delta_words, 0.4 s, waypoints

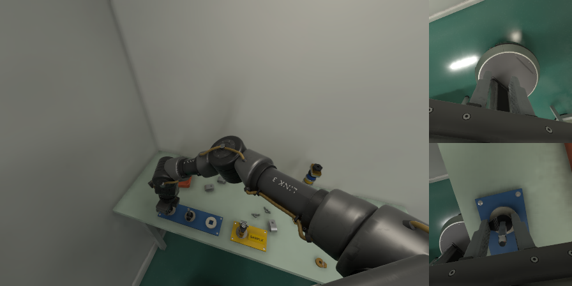R -207 712 343, -17 98 5, 29 0 96, 35. L -283 729 -1, 0 100 0, 74 0 67, 30. Base. Camera 748, 0 67 74, 100 0 0

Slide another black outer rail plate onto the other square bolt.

R right 1 down 4 tipaway 0 close 35 L right 0
